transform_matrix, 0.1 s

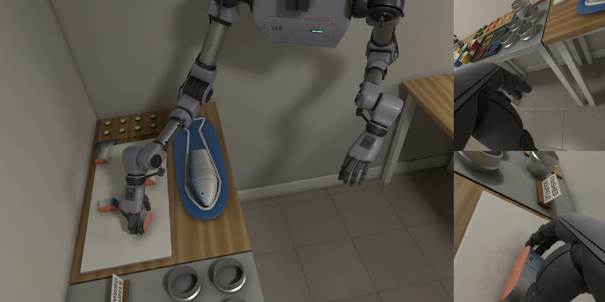R 541 -405 34, 0 0 -100, 99 16 0, 82, tips 15 -2 125, 25 95 126, 5 95 125, -11 40 66, -27 38 59. L 219 235 150, 0 0 -100, -90 43 0, 96, tips 15 12 123, 26 -105 124, 5 -106 125, -16 -106 122, -40 -102 103. Base. Camera 1115 200 1027, -67 -31 -68, -35 93 -8
right matrix: -0.164 0.986 -0.004 0.541 0.987 0.164 0.000 -0.405 0.001 -0.004 -1.000 0.034; gripper: 0.082; thumb: 0.015 -0.002 0.125; index: 0.025 0.095 0.126; middle: 0.005 0.095 0.125; ring: -0.011 0.040 0.066; little: -0.027 0.038 0.059
left matrix: -0.435 -0.900 0.001 0.219 -0.900 0.435 0.001 0.235 -0.001 -0.001 -1.000 0.150; gripper: 0.096; thumb: 0.015 0.012 0.123; index: 0.026 -0.105 0.124; middle: 0.005 -0.106 0.125; ring: -0.016 -0.106 0.122; little: -0.040 -0.102 0.103
base: 0.000 0.000 0.000

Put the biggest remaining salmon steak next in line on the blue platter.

right matrix: -0.163 0.987 -0.003 0.541 0.987 0.163 -0.002 -0.405 -0.001 -0.004 -1.000 0.031; gripper: 0.076; thumb: 0.015 0.001 0.125; index: 0.025 0.092 0.126; middle: 0.005 0.090 0.125; ring: -0.011 0.041 0.066
left matrix: -0.435 -0.900 0.001 0.220 -0.900 0.435 0.000 0.235 0.000 -0.001 -1.000 0.149
